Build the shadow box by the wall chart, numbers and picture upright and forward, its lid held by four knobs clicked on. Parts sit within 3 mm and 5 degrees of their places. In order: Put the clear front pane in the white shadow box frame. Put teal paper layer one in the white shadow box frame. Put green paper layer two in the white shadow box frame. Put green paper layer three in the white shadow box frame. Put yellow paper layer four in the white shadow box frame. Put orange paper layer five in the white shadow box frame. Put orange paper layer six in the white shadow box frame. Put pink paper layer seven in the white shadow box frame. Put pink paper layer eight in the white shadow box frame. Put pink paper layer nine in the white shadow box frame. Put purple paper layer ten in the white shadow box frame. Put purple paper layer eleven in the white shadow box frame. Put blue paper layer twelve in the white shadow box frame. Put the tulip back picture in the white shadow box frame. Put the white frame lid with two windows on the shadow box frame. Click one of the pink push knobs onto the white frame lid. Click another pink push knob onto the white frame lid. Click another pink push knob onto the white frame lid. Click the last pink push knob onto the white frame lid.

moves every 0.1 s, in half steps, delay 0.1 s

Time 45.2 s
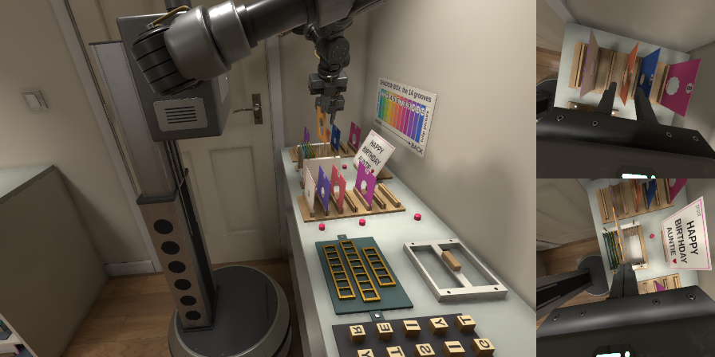C528 R538561477499592540600500503000e538481388 L556591536499592539600500502032e532486545

R478548521
R494542506500500500500
R500526500
hold
hold
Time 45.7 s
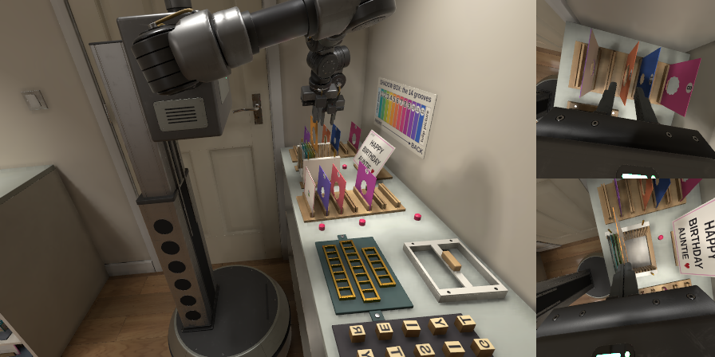C528 R534571481499592539600500502000e540488396 L556591536499592539600500502032e532486545

hold
hold
R502500499
hold
hold
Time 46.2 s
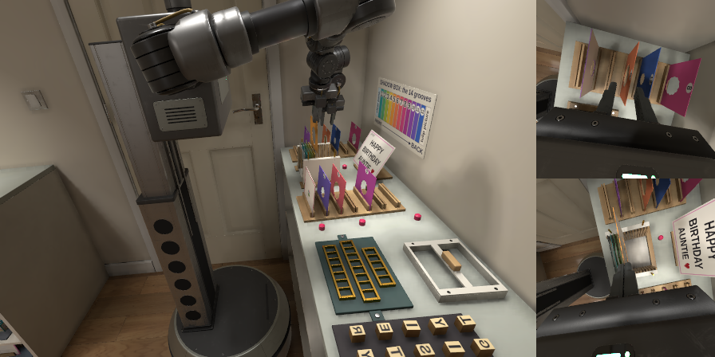C528 R534570481499592539600500502000e540488396 L556591536499592539600500502032e532486545

R499510498 L500506500
R499518498501502497500 L500516500
R499518503 L502526499
R500514507 L502530499
R499516506 L502528499
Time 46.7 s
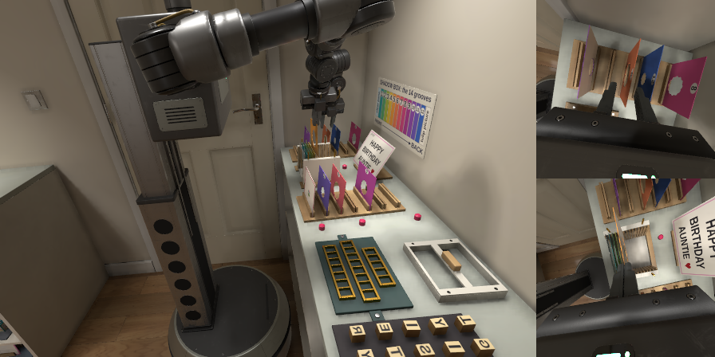C528 R534573482500592539600499501000e540490396 L556595536499592539600500502032e533488545

R500520500 L500522500
R500528493506500501500e504520488 L500512500
R501536487510500501500e507530470 L500504500500500500468
R500544486512500500500e508544464 L499500498
R499550487510500501500e508554467
